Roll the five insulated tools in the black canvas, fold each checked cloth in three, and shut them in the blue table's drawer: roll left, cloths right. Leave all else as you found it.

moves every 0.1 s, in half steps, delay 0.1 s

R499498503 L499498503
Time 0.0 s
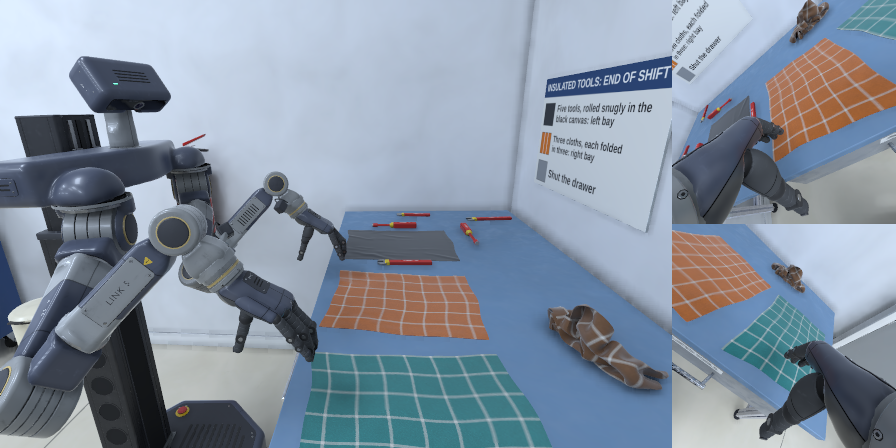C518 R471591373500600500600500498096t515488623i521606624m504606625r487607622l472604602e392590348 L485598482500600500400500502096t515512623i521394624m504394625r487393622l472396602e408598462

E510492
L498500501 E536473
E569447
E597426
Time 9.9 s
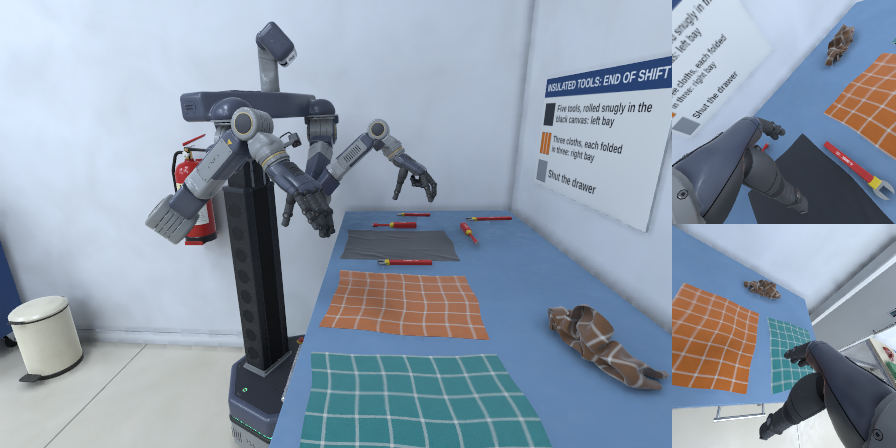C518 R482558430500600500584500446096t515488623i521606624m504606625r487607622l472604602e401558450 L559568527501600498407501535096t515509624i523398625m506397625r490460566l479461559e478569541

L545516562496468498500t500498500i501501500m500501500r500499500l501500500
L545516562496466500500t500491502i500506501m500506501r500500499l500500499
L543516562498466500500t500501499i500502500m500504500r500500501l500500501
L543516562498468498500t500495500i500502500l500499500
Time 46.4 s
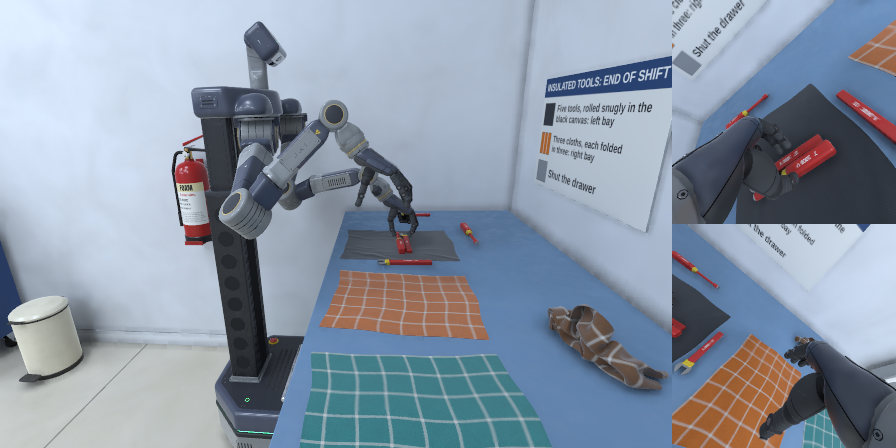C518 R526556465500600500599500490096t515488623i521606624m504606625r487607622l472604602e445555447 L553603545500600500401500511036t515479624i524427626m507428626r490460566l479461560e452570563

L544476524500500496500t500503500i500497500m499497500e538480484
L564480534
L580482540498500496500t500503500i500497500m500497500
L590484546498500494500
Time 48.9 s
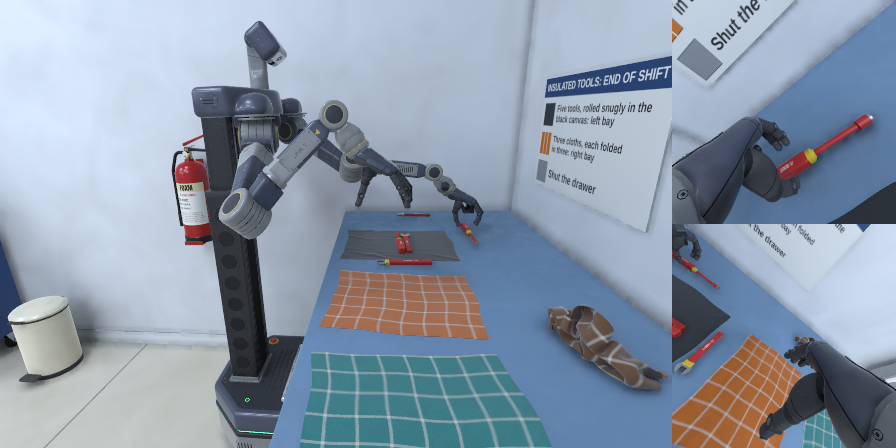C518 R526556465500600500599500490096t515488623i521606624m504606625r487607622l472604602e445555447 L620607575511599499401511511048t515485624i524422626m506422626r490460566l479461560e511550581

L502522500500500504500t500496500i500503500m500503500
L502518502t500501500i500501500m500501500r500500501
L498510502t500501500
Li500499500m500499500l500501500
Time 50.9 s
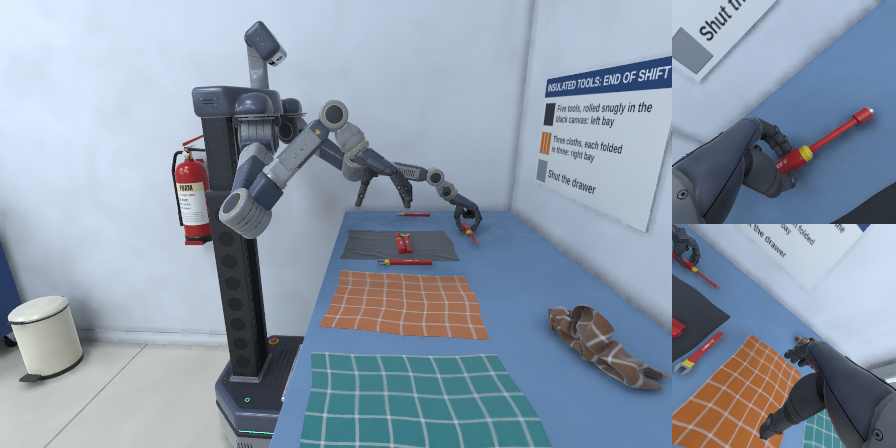C518 R526556465500600500599500490096t515488623i521606624m504606625r487607622l472604602e445555447 L621612575509600499401509511028t515476624i524433625m506433625r490460566l479461560e514550585

Lt500496500i500505500m500505500
Lt500501500i500503500m500505500
Lt501490498i499505499m500505498r500500498l500500499
Lt502477493i498510496m500509495r500500497l501500497
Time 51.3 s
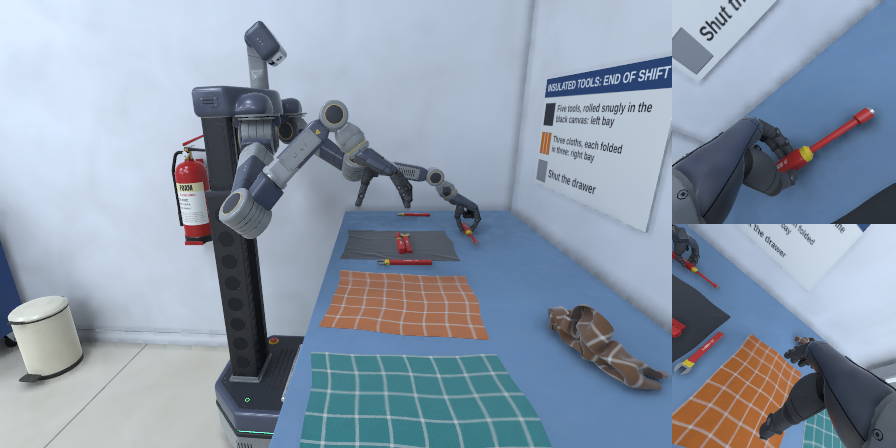C518 R526556465500600500599500490096t515488623i521606624m504606625r487607622l472604602e445555447 L621611575509600499401509511022t515475624i524438626m506438626r490460566l479461560e514550585

Lt503468488i498514494m499512493r500500497
Lr500500497l501499497
Lt503469488i498515494m499514493r500500497
Lr500500497l501500498
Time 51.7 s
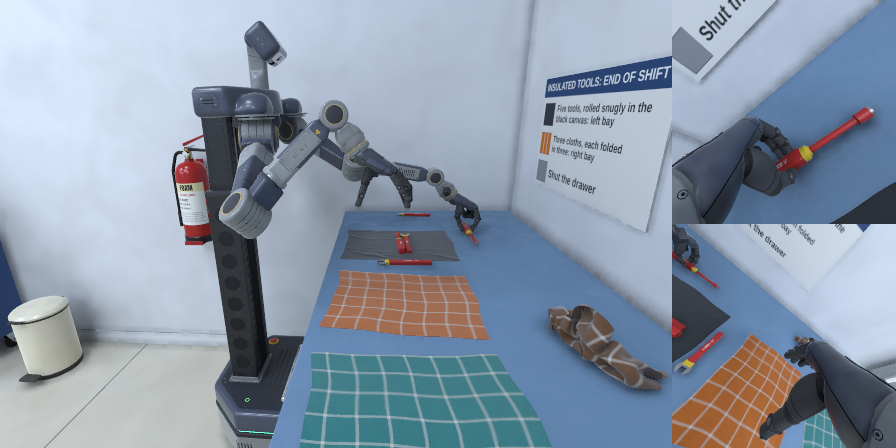C518 R526556465500600500599500490096t515488623i521606624m504606625r487607622l472604602e445555447 L621612575509600499401509511018t515472624i524439625m506439625r490460563l479461557e514550585

Lr500500497l500500498
hold
L496492502m500514494r500499497l500500498
L496484502
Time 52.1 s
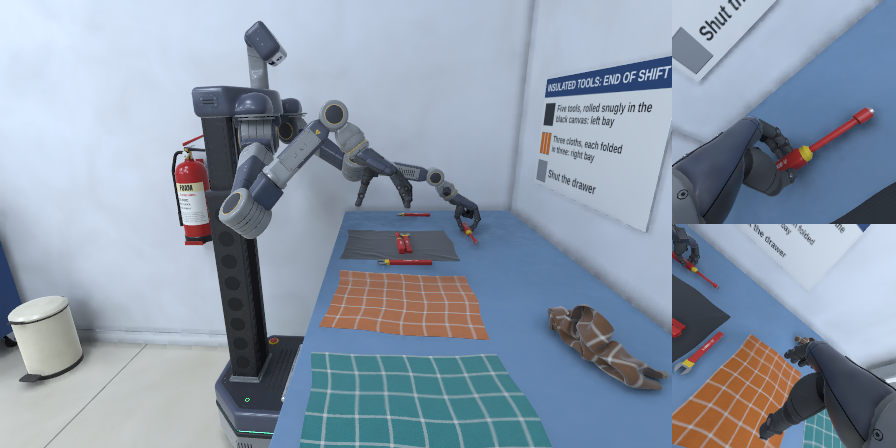C518 R526556465500600500599500490096t515488623i521606624m504606625r487607622l472604602e445555447 L621612575509600499401509511018t515472624i524439625m506439625r490460559l479460554e514550585

L494474502i497515495l500499498
L490468502r499499499
L482468500
L474472498
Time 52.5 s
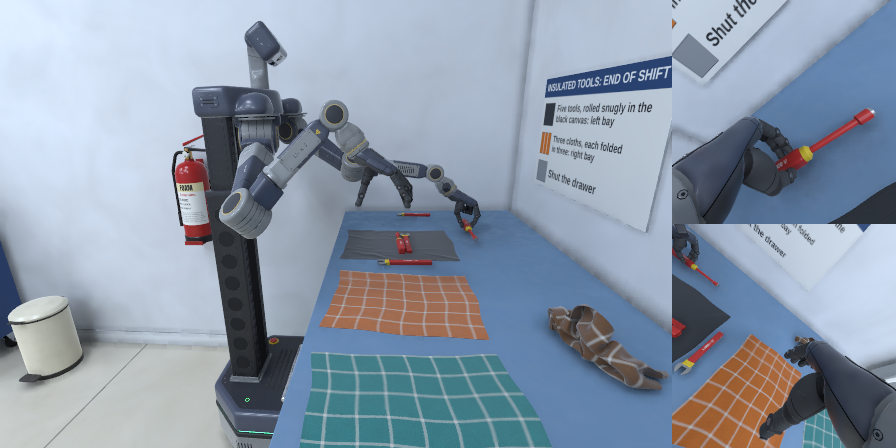C518 R526556465500600500599500490096t515488623i521606624m504606625r487607622l472604602e445555447 L620607575509600499401509511018t515472624i523439625m507438625r490459557l479460552e512550582

L462478494500502502500r500499499l500499499e472508464
L448484488e460514458
L434486484502502502500e446524456
L424488480502502502500e438528458
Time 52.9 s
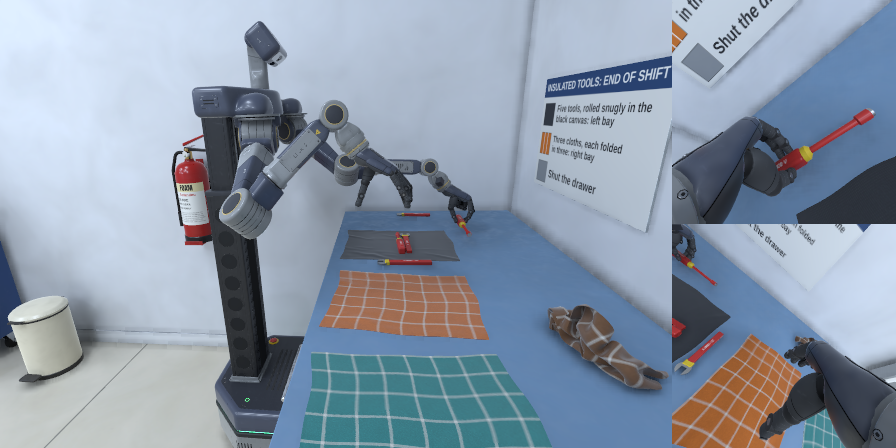C518 R526556465500600500599501490096t515488623i521606624m504606625r487607622l472604602e445555447 L612602573508600499401509512018t515472624i523439625m507439625r490458556l478459551e504553574

L420492478500504502500e434530462
L420496480e436528470
L426498482500502502500
L434500482500502504500
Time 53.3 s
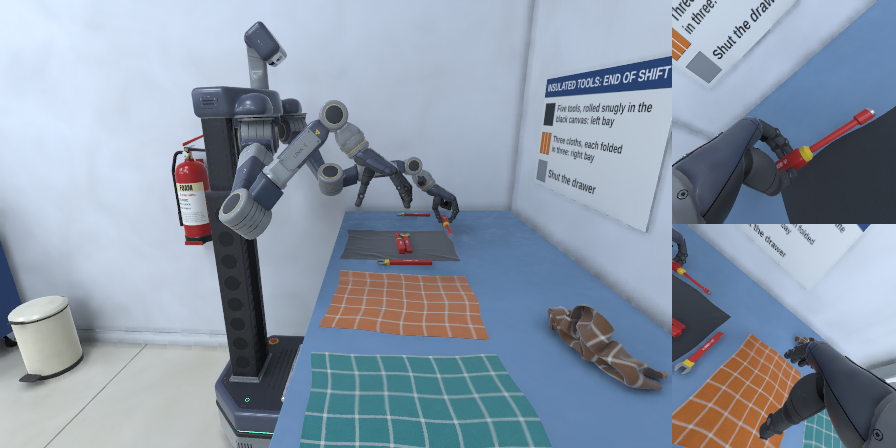C518 R526556465500600500599500490096t515488623i521606624m504606625r487607622l472604602e445555447 L595601568508600499401508514018t515472624i523439625m507439625r490458556l478458551e489560566

L438504484
L440506484500502502500
L440510484
L442512484500502502500e450518496
